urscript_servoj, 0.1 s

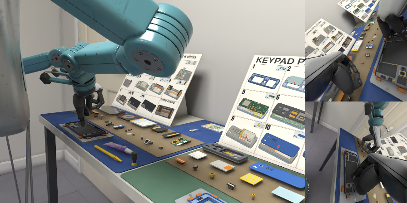R joints 63 29 -101 125 21 -61 54, 307 7 41, 0 0 -100, 57 82 0, 0, tips 21 44 80, 17 47 124, 6 44 74. L joints 14 37 -34 124 25 -69 17, 398 150 41, 2 0 -100, -86 51 -2, 0, tips 18 -36 106, 19 -55 108, 6 -44 69. Torso joints 336. Base. Camera 24 -680 252, 61 77 -19, 78 -62 4
servoj([1.0964, 0.5122, -1.7655, 2.1781, 0.3718, -1.0586, 0.9385]) # right
rq_move(255) # right
set_thumb([0.021, 0.044, 0.080]) # right
set_index([0.017, 0.047, 0.124]) # right
set_middle([0.006, 0.044, 0.074]) # right
servoj([0.2377, 0.6389, -0.5977, 2.1644, 0.4336, -1.2001, 0.2937]) # left
rq_move(255) # left
set_thumb([0.018, -0.036, 0.106]) # left
set_index([0.019, -0.055, 0.108]) # left
set_middle([0.006, -0.044, 0.069]) # left
set_torso([0.336])
set_base([0.000, 0.000, 0.0000])

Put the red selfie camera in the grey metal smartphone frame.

set_thumb([0.022, 0.045, 0.081]) # right
set_index([0.017, 0.048, 0.125]) # right
servoj([0.2603, 0.6981, -0.6268, 2.1648, 0.5626, -1.1392, 0.1642]) # left
set_thumb([0.018, -0.039, 0.105]) # left
set_index([0.019, -0.052, 0.107]) # left
